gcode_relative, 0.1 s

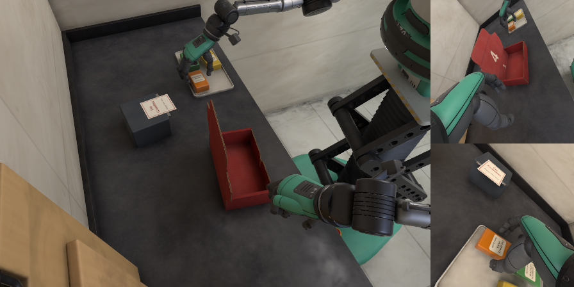R 566 -260 39, 0 0 -100, 97 25 0, 62, tips 15 8 125, 24 85 125, 6 85 125, -10 40 66, -21 39 60. L 437 311 157, 0 0 -100, -53 85 0, 55, tips 15 -12 125, 24 -82 125, 7 -82 125, -10 -40 66, -21 -39 59. Base. Camera 632 571 743, -9 -61 -79, -99 15 0

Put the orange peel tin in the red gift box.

T1 G91 G1 X0.0 Y0.2 Z-2.6 A0.0 B0.0 C0.0 S61.1
T1 M100 (thumb) 0.0 1.5 0.0
T1 M100 (index) 0.0 -1.6 0.0
T1 M100 (middle) 0.0 -1.6 0.0
